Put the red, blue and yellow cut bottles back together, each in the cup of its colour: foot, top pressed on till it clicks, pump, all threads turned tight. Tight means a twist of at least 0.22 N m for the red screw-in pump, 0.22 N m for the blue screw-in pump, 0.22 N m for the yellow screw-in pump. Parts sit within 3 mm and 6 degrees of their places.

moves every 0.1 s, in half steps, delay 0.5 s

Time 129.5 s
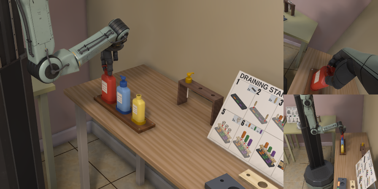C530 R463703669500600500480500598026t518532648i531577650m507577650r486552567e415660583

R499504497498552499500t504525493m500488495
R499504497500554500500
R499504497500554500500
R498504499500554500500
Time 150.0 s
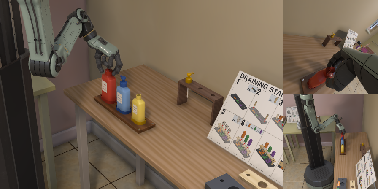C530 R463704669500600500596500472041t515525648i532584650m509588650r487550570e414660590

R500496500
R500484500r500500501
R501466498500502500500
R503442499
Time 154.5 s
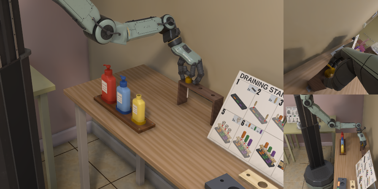C530 R553710664500600500585500447043t520525648i531587650m508587650r487548580e460638622

Rt500506500i500494500m500494500
Ri500494500m500495500
Rt500500499i500499500m500494500
Rt500505499i499496499m500498499
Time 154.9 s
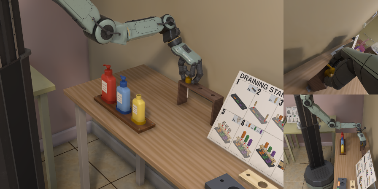C530 R553710664500600500585500447031t520530648i531579650m508581650r487548579e460638622

Rt501516496i499492497m500495497r500500498
Rt502522494i498490496m499493496r500500496
hold
R500494500i498490497m499492497r500500496
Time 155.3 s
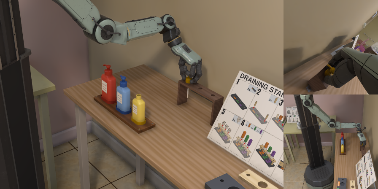C530 R553710664500600500585500447022t519532649i531573651m508574650r487548579e460638622

R500482500r500500497
R500464500t502518495r500500497
R498440499500498500500i498489496r500501497
R498426499502490501500t503520495i498488496m500491496r500501497
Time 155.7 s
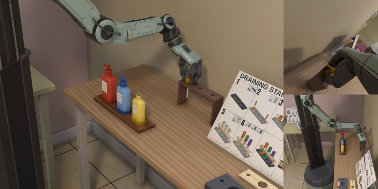C530 R553710664500600500585500447020t519534649i531572650m508573650r487548577e460638622

R500432500502478501500t503522494i498487496m500490496r500501497
R501442498500470500500t503525492i498486495m500489495r500501497
R496452495497464501500t503526492m499488495
R490458493500462500500i497486495r500501498
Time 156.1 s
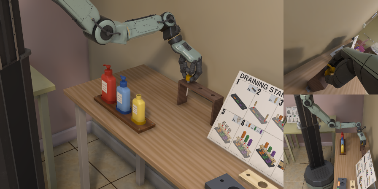C530 R553705664500600500585500447019t519535648i531573650m508573650r487548573e460639621

R481468485500462500500r500502499
R473474479500464500500
R469480477500464500500
R467484476500462500500
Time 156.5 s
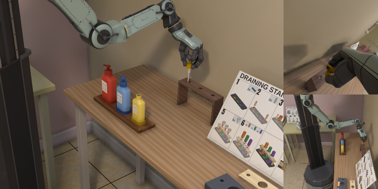C530 R553691664500600500592500460019t519535649i531572650m508573650r487550569e457642618

R466488475502462501500
R464490474501462503500
R464492474499464502500
R466494475500464500500
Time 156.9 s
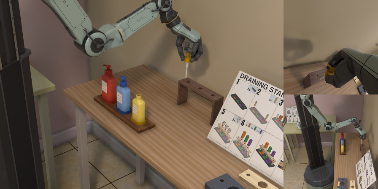C530 R549683661500600500599500488019t519535649i531572650m507573650r487552567e451648610

R464496474500462500500
R465496473499462502500
R464496474501462503500
R466498475501464503500
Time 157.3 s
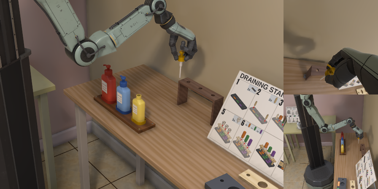C530 R541680656500600500598500518019t519535649i531572650m507573650r487552567e445653602

R464500474499464502500
R464500474500462500500
R464498474500462500500
R465500473499464502500
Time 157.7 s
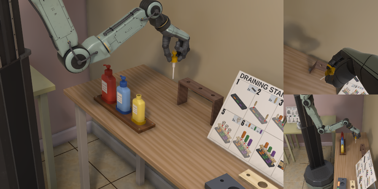C530 R533679650501600500589499545019t519535649i531572650m507573650r487552567e439656595

R466500473499464502500
R464500474501462503500
R464500474501462503500
R464500474499462502500
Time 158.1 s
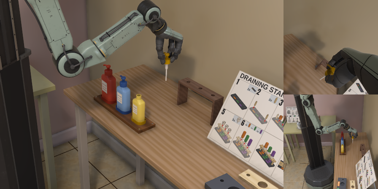C530 R524678644501600500570499572019t519535649i531572650m507573650r487552567e433658589

R464502474499462502500
R464504474499464502500
R466504475499464502500
R465506473499464502500
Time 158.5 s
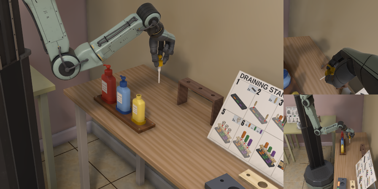C530 R517678639501600500550499587019t519535649i531572650m507573650r487552567e432658587

R459508470499466502500
R460512472499472502500
R471516478499484502500
R482516486499494502500t504525492m500490496
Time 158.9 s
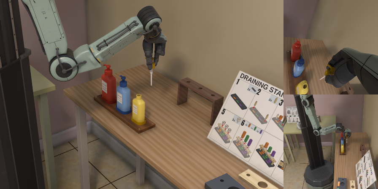C530 R509678633501600501523499597019t519535649i531572650m507573650r487552567e431658585

R491510495t503519495i498489496m501493497
hold
R502500501497500501500
hold
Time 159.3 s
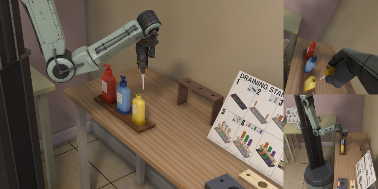C530 R500680627501600501497499600019t519535649i531572650m507573650r487552567e429659583

hold
R497512501
R496522500500498500500
R496526500502492501500
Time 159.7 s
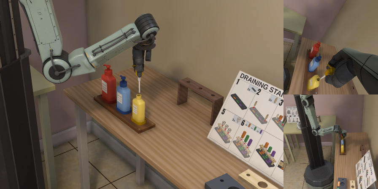C530 R498682625500600500495500600019t519534649i531572650m509573650r487552567e427659583

R498526499502486501500
R501530498500480500500
R503532499500476500500
R502532501500476500500t504521494m499492497
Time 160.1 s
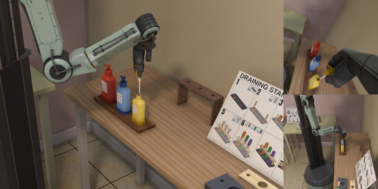C530 R498683625500600500494500600019t519534649i531572650m509573650r487552567e427659583

R500532500500476500500t504523493i498487496m499491496
R498532499500476500500t504526492i498486495m499489496
R501532498500476500500t504527491i497485495m499489495
R501532498500476500500
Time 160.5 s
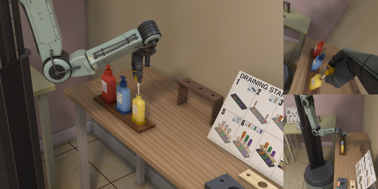C530 R497690625500600500484500599019t519534649i531572650m509573650r487552567e427659583

R500530500500476500500
R500528500501478498500
R500524500500482500500t502519495i498488496m500492497
R500520500498488499500t502518495m500493497
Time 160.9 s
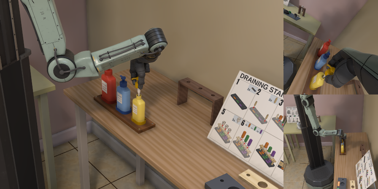C530 R497697625499600500466500594019t520535649i531572650m508573650r487552567e431659584

R500516500498492499500
R500516500500496500500
R501512498
R501508498
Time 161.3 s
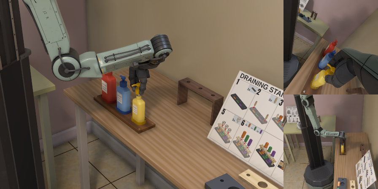C530 R498704625500600501450499586019t520535649i530573651m507573650r487552567e434658585

Rt502521494i498487496m500492497
Rt503524492i498486495m500491496
Rt503526492i498485495m500489496
R500504500500504500500
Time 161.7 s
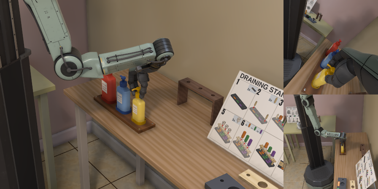C530 R498708625500600500443500583019t520535649i530573651m508573650r487552567e436657585

R500504500500524500500
R501504498498546499500
R498506499498572499500
R500506500500592500500
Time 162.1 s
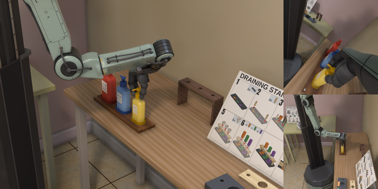C530 R498708625500600500444500583019t520535649i531572650m508573649r487552567e436657585

R500506500501592498500
R500506500499586497500
R500506500500580500500
R501506498501570498500
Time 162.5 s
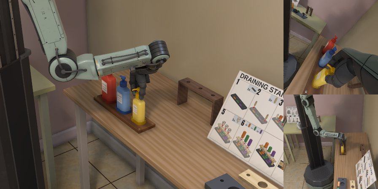C530 R498708625500600500465500594019t519535649i531572650m508573650r487552567e431658584

R499506497499562497500
R498506499498560499500
R498506499500556500500
R499506497501552498500t505527491
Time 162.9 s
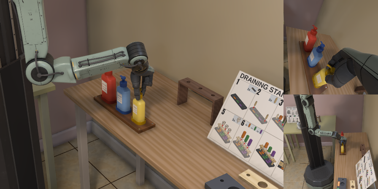C530 R498709625499600500531500595018t519535649i531571650m508573650r487552567e412660581

R501506498498550499500
R498506499499550502500
R498506499500550500500
R499506497498550499500
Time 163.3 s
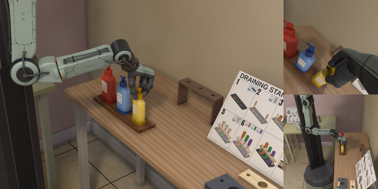C530 R498709625500600500571500570018t518535649i531571650m508573650r487552567e399659577

R499506497498550499500
R500506500500550500500
R500506500500552500500
R499506497499556502500
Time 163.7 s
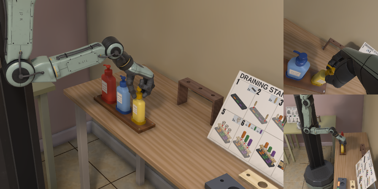C530 R498709625500600501592500539018t519535649i531572650m508573650r487552567e395659573

R501506498499560502500
R501506498499564502500
R498506499499570502500
R498506499499578502500
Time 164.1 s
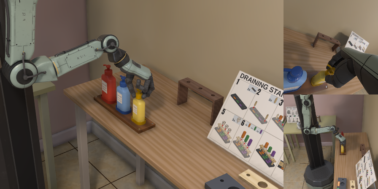C530 R498709625501600501600499502018t519535649i531572650m508573650r487552567e397659571

R501504498499580502500
R501504498499570502500
R498504499499552502500t506527491i497485494
R498504499499528502500
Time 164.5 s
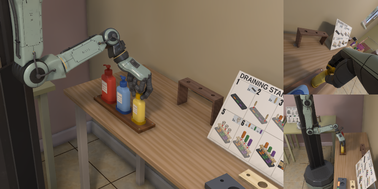C530 R498709625501600501590500457018t519535649i531572650m508573650r487552567e405660574

hold
hold
Rt503518495i498490497m499493497
Rt501504499i499498499m500498499
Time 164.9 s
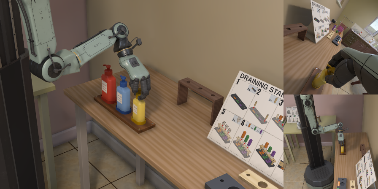C530 R498709625501600500552500415018t519535649i531571650m508573650r487552567e418660587

Rt500499500i500501500m500501500
hold
Ri500501500m500501500
Rt500500499i500501500m500501500
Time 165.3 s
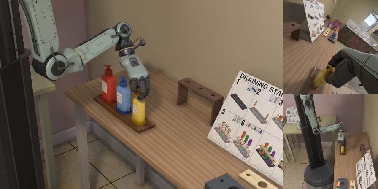C530 R498709625501600500549500413018t520534649i531571650m508572650r487552567e419660588

Rt500497500i500504500m500504500
Rt500493500i500511500m500510500r500498504
Rt500491500i499513500m500512500r500497507
Rt500495500i499508500m500508500r500497508
Rt500499500r500499507
Rt500502500r500499505
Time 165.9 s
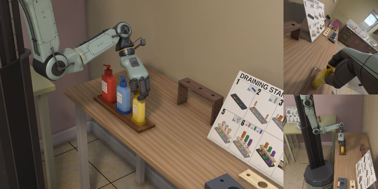C530 R498709625500600500549500413024t519532649i532574650m508575650r487552567e419660588

R500500500500494500500
R500500500500474500500r500500502
R500500500500452500500
R500498500500432500500
